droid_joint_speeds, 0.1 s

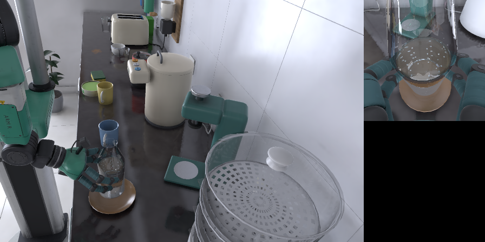R joints -31 46 140 -57 -61 84, 326 371 1000, -1 84 -54, 100 1 0, 70, tips 18 -44 147, 18 42 146, -18 42 147, -18 -43 146. Torso joints 907. Camera 901 359 1622, -76 29 -58, 27 96 12

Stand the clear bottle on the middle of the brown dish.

[0.01, 0.00, 0.00, -0.01, 0.00, 0.00, 0.56, 0.000, 0.000, 0.000, 0.000, 0.000, 0.000, 0.000, 0.000, 0.000, 0.000, 0.000, 0.000, 0.000]
